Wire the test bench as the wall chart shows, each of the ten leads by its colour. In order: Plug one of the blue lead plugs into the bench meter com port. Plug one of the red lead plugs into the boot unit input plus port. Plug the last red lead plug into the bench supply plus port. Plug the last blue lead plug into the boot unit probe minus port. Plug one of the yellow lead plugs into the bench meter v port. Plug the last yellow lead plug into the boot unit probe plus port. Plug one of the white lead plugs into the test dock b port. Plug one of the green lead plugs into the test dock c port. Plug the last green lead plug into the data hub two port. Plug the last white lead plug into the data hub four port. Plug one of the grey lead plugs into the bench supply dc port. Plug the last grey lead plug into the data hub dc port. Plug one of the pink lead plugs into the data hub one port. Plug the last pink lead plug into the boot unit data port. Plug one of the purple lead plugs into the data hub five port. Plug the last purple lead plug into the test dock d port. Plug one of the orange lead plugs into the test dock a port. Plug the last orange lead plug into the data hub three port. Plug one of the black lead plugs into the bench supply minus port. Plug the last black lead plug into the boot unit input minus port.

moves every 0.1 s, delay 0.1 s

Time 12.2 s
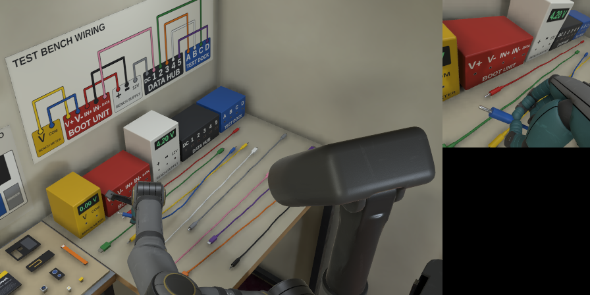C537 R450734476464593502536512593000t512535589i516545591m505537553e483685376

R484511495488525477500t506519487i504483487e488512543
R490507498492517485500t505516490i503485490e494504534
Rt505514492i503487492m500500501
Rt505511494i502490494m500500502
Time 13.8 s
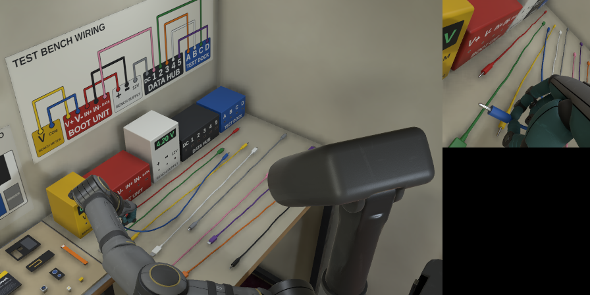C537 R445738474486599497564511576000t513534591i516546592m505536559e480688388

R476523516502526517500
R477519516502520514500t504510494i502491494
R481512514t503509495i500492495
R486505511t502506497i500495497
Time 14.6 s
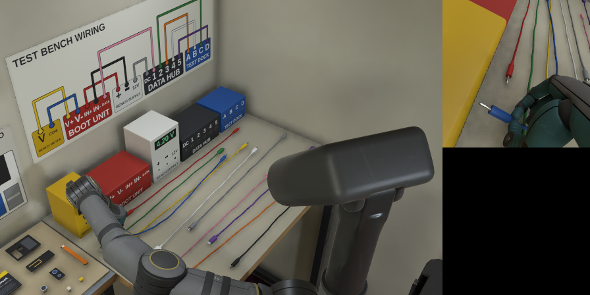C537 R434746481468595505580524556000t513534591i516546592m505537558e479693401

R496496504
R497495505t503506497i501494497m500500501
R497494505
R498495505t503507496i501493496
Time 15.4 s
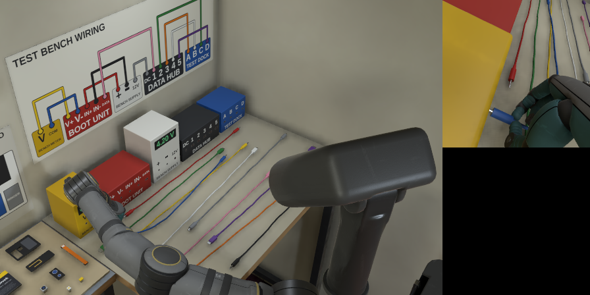C537 R433744482468595505580524555000t511534590i515547593m506537558e479694404

Ri502489493
Rt505510494i502488492
R496499502500502500500
R494498503500505500500t506511494i503487492m500500499
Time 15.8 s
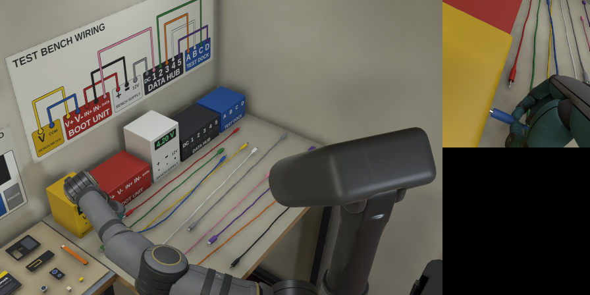C537 R433744482468595505580524555000t511534590i515547593m506537558e479694404

R492497503500507500500t506512493i503487491
R491498505
R491499506t506512492i503485490
R490500508501501501500
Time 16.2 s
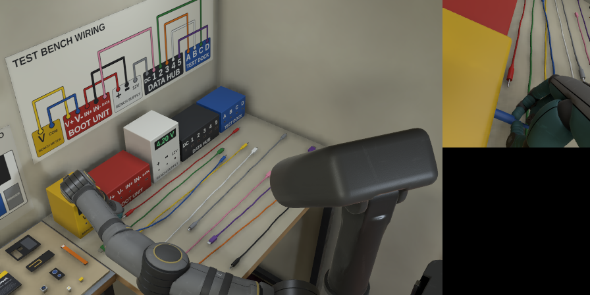C537 R432743482469595506583524550000t510535590i515548593m506537557e479695407

R489501508t507512492i504484489m500500499
R488502509
R487503508t508513492i504482488
R491503508500499500500
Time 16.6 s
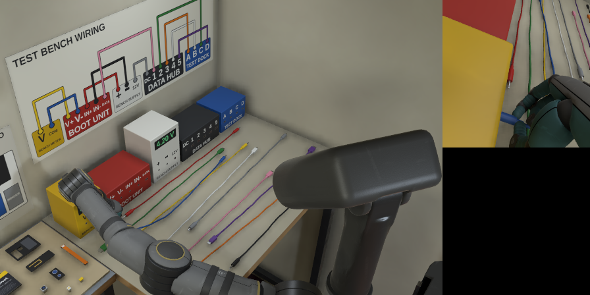C537 R430743483468595508584524549000t505536588i515549593m506537556e480696411

R494501507500498500500
R498501505500496500500t513514492i504480487m500500499
R501501504500494501500
R503500503500493501500t514515491i505480486
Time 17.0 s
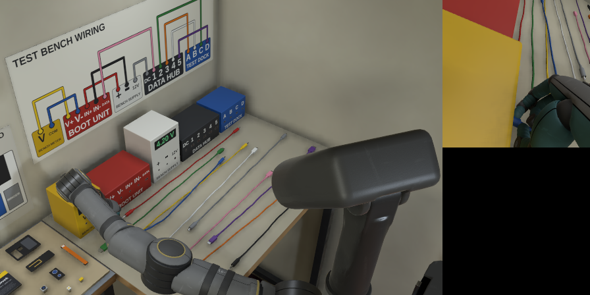C537 R430743483469595507584524549000t503537588i515549593m506537556e480696411

R503500502500493500500
Rt513516490i504480485m500500499
hold
Rt513517488i505479484
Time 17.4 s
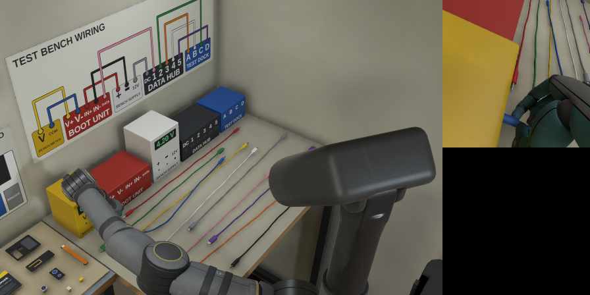C537 R431743484468595505580524554000t505536589i516548593m506537555e479694407

hold
Rt513518487i505479483
hold
R499500500t513519486i505478482m500501499
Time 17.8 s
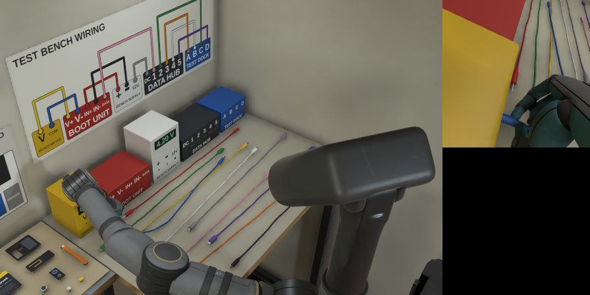C537 R431743484468595505580524555000t505536589i516547593m506537554e479694406

R502502498
R505504495t513520485i505479482
R509505492t514517491i504485487m500500499
R514504488t508511495i501495499
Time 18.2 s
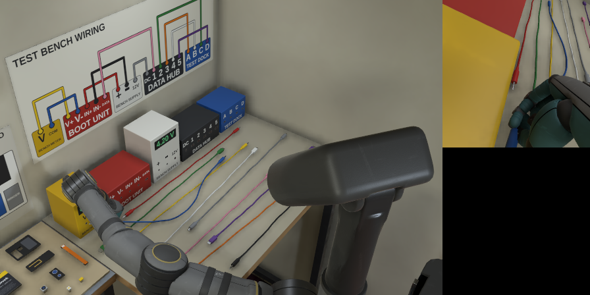C537 R432744483468595505580524555000t510546583i519530580m506538553e479694404

R522500482t509513493i501495500
R525498480t509514491i501494497
R521497484t505489506i497514509m500500502
Rm500499505
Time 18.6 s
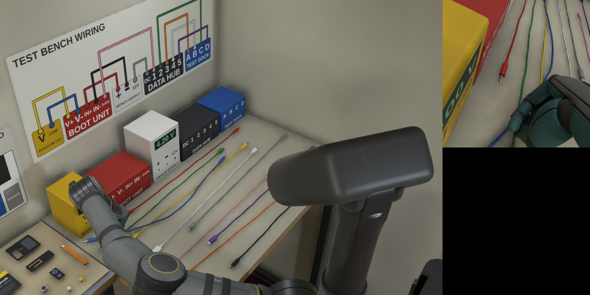C537 R438744478467594505580524555000t510549585i519527581m506538553e479690394

Rm500499506
Rm500499506
hold
Rm500500503
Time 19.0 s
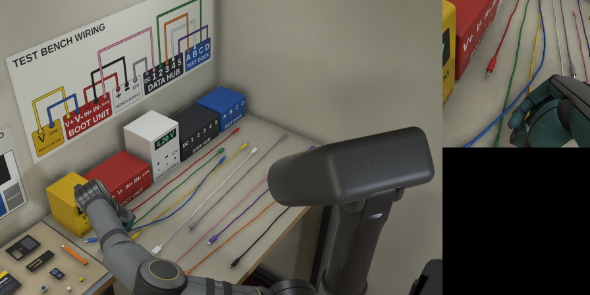C537 R440744476468595505580524555000t509539590i518534585m506536560e479690392

hold
hold
hold
hold
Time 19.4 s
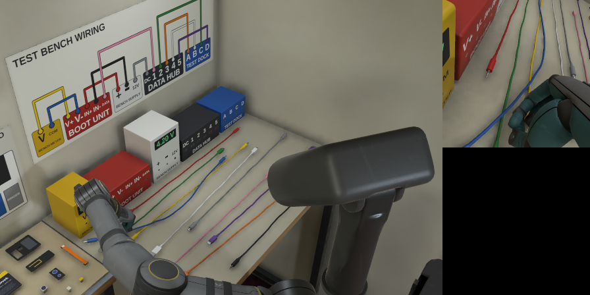C537 R440744476468595505580524555000t509539590i518534585m506537562e479690392

hold
hold
hold
hold
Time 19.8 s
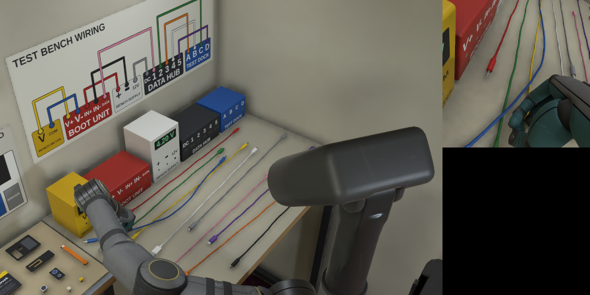C537 R440744476468595505580524555000t509539590i518534585m506537562e479690392

hold
Rt505498500i499509506
hold
hold
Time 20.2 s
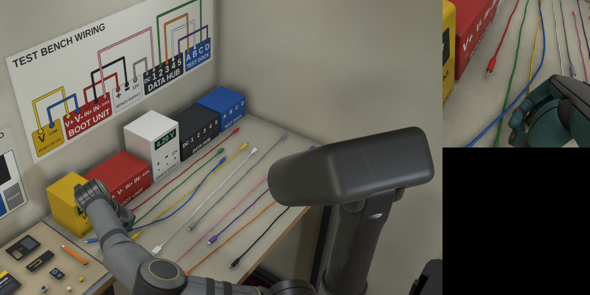C537 R440744476468595505580524555000t509539590i518534585m506537562e479690392

Ri499509506
hold
hold
hold
hold
hold
hold
Rt505497501
hold
hold
hold
hold
hold
hold
hold
hold
hold
hold
hold
hold
hold
hold
hold
hold
hold
hold
hold
hold
hold
hold
hold
hold
hold
hold
hold
hold
hold
hold
hold
hold
hold
hold
hold
hold
hold
hold
hold
hold
hold
hold
hold
hold
hold
hold
hold
hold
hold
hold
hold
hold
hold
hold
hold
hold
hold
hold
hold
hold
hold
Rt504497500
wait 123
Rt504497501
hold
hold
hold
hold
hold
hold
hold
hold
hold
hold
hold
hold
hold
hold
hold
hold
hold
hold
hold
hold
hold
hold
Rt505498500
hold
hold
hold
hold
hold
hold
hold
hold
hold
hold
hold
hold
hold
hold
hold
hold
hold
hold
hold
hold
hold
hold
hold
hold
hold
hold
hold
hold
hold
hold
hold
hold
hold
hold
hold
hold
hold
hold
hold
hold
hold
hold
hold
hold
hold
hold
hold
hold
hold
hold
hold
hold
hold
hold
hold
hold
hold
hold
hold
hold
hold
hold
hold
hold
hold
hold
hold
hold
hold
hold
hold
hold
hold
hold
hold
hold
hold
hold
hold
hold
hold
hold
hold
hold
hold
hold
hold
hold
Rt504497501
hold
hold
hold
hold
hold
hold
hold
hold
hold
hold
hold
hold
hold
hold
hold
Rt505498500
hold
hold
hold
hold
hold
hold
hold
hold
hold
hold
hold
hold
hold
hold
hold
hold
hold
hold
hold
hold
hold
hold
hold
hold
hold
hold
hold
hold
hold
hold
hold
hold
hold
hold
hold
hold
hold
hold
hold
hold
hold
hold
hold
hold
hold
hold
hold
hold
hold
hold
hold
hold
hold
hold
hold
hold
hold
hold
hold
hold
hold
hold
hold
hold
hold
hold
hold
hold
hold
hold
hold
R500495500500492499500
R499489499500483497500t504494501i499512507
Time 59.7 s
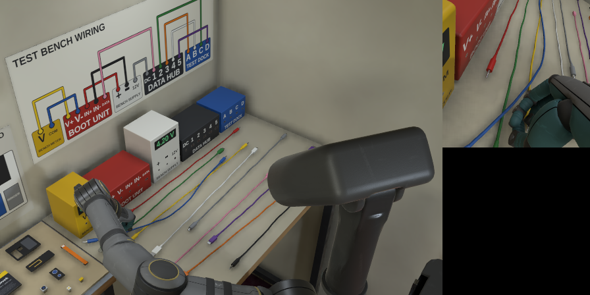C537 R440744476468595505580524555000t509538590i518535585m506537562e479689392

R498484498501471494500t503489502i499517507
R496481498501463492500t503487501i498519507
R494482498502458490500i498515504
R493484500504456490500t503495499i499506500
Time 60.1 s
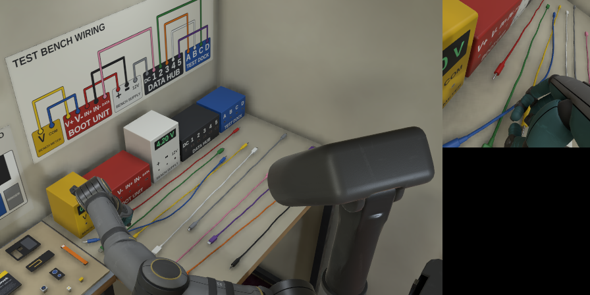C537 R439740475473596497562519576003t512528591i516551592m506537562e481685389

R491489500505455491500i499501500
R489493501506455492500
R487499502507455492500t501500500
R486503503508456493500
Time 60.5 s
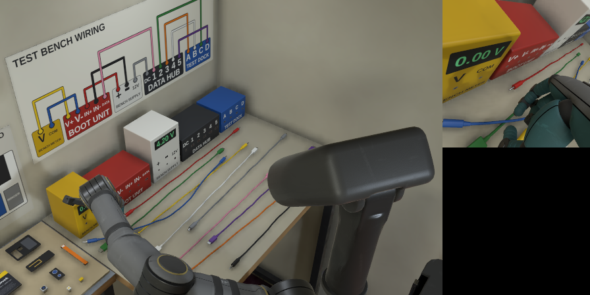C537 R437737475484598492527512596007t514525591i515554592m506537562e483680388

R486506504508460494500
R488507504507466496500
R492505503504477497500
hold
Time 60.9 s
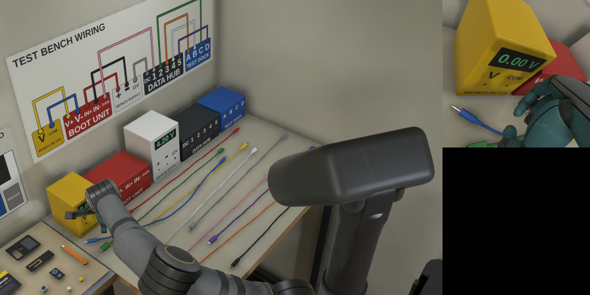C537 R433738476495600496481503598007t515525591i515553592m506537562e486674389

R499501501501495500500
hold
hold
hold
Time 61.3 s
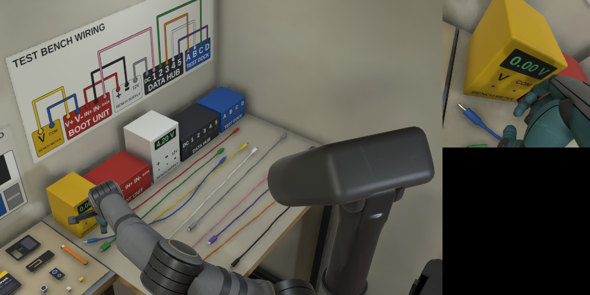C537 R432739476496600497474502596007t515525591i515553592m506537562e486674390

R497506500500499500500
R494514499500498500500
R491523499500497500500
R489529499500497500500
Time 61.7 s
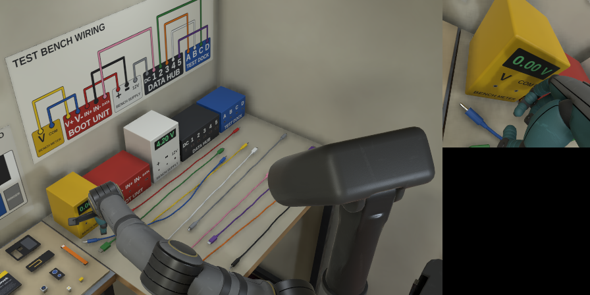C537 R431741476496600497473502596007t515525591i515553592m506537562e486675390

R491529499500497500500
R494525500
R497520500
R499514500
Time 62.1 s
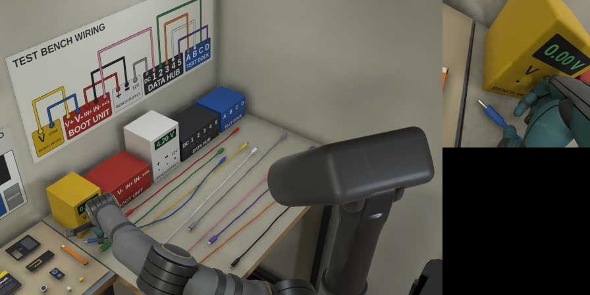C537 R428749476496600497470502595007t515525591i515553592m506537562e484678392

R500509500
hold
R501505500
hold
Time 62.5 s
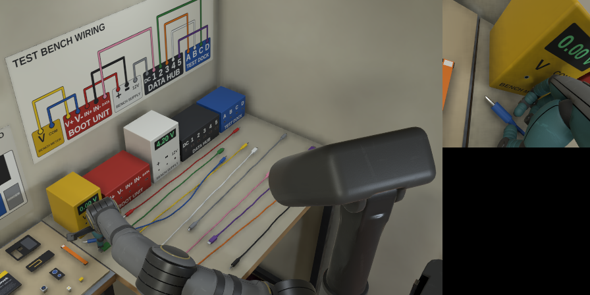C537 R428751476495600497470502595006t515526590i515553592m506537562e483679392

Rt500500501
hold
R501504500
R501497500
R501490500500501500500
R501488501500507500500
R501488501499514500500
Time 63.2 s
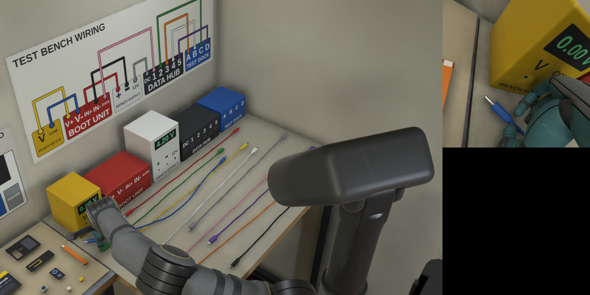C537 R428750475496600497471502596006t515526591i515553592m506537562e483679392

R501493500498519500500
R501495499498522500500
R501496500498523499500
R502497500498522499500
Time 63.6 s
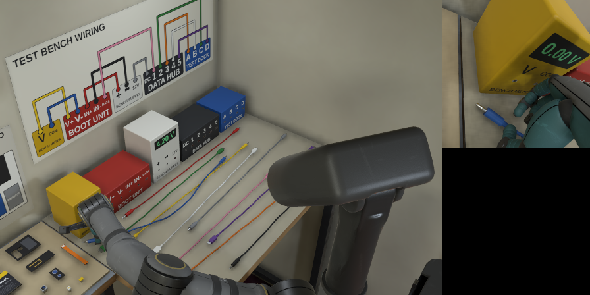C537 R428748475495600495489504599006t515526591i515553592m506537562e482683390

R501498500499516499500
hold
R501499501500504500500
hold
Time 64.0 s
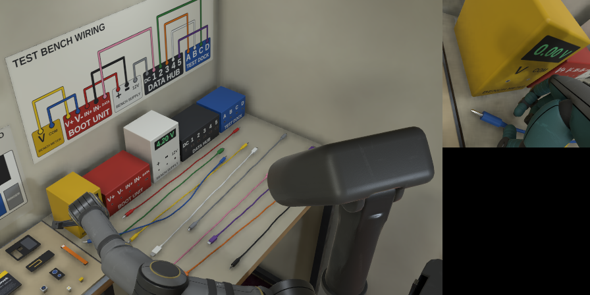C537 R429747475495600495506505600006t515526591i515553592m506537562e480688390

hold
hold
R500505501
R500510501
R500515501
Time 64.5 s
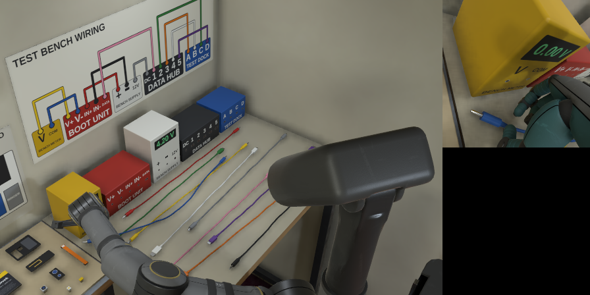C537 R429748475495600495506505600006t515526591i515553592m506537562e480688390

R500515501
R501512501
hold
hold
